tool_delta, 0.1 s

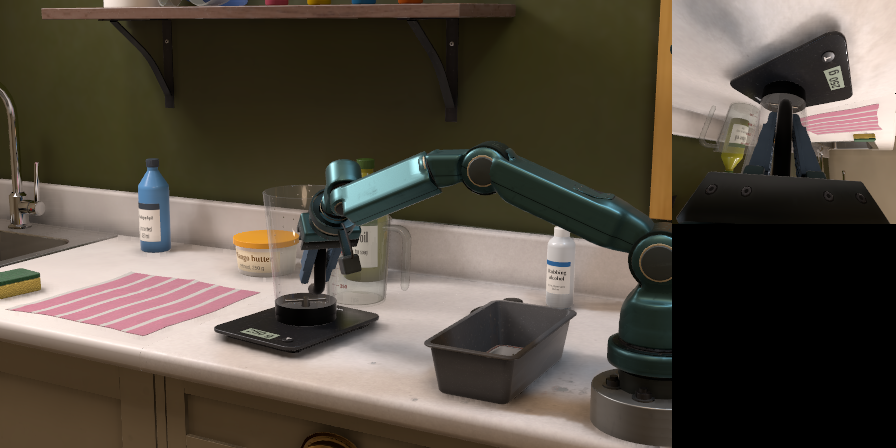R -33 377 1525, -18 71 68, -97 0 -26, 20. Camera 1391, 0 19 98, 100 1 0

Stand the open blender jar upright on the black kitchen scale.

R500500501499501500515
